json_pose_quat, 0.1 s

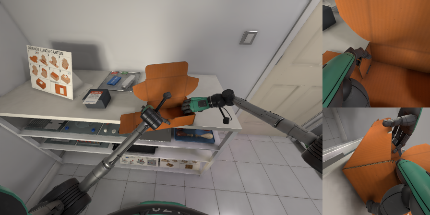R 569 -123 935, 48 32 -81, -32 93 18, 25, tips 15 28 124, 21 68 125, 4 67 125, -13 67 122, -27 69 109. L 506 44 958, 39 -40 -83, -67 -74 5, 96, tips 15 33 110, 21 -122 113, 4 -128 112, -12 -124 110, -29 -120 90. Base. Head 3 43. Camera 92 5 1426, 71 4 -70, 6 -100 0
{"right": {"position": [0.569, -0.123, 0.935], "rotation": [0.274, -0.131, 0.944, 0.132], "gripper": 0.025, "thumb": [0.015, 0.028, 0.124], "index": [0.021, 0.068, 0.125], "middle": [0.004, 0.067, 0.125], "ring": [-0.013, 0.067, 0.122], "little": [-0.027, 0.069, 0.109]}, "left": {"position": [0.506, 0.044, 0.958], "rotation": [0.125, 0.895, -0.338, 0.264], "gripper": 0.096, "thumb": [0.015, 0.033, 0.110], "index": [0.021, -0.122, 0.113], "middle": [0.004, -0.128, 0.112], "ring": [-0.012, -0.124, 0.110], "little": [-0.029, -0.120, 0.090]}, "base": [0.000, 0.000, 0.000], "head": [0.058, 0.752]}

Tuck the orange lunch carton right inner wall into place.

{"right": {"position": [0.570, -0.124, 0.921], "gripper": 0.006, "thumb": [0.017, 0.045, 0.119], "index": [0.021, 0.059, 0.123], "middle": [0.004, 0.064, 0.123], "ring": [-0.013, 0.064, 0.122], "little": [-0.027, 0.066, 0.109]}, "left": {"position": [0.506, 0.042, 0.953], "rotation": [0.142, 0.895, -0.334, 0.260], "thumb": [0.015, 0.032, 0.110], "index": [0.011, -0.139, 0.098], "middle": [0.011, -0.092, 0.120], "ring": [-0.012, -0.124, 0.111]}}
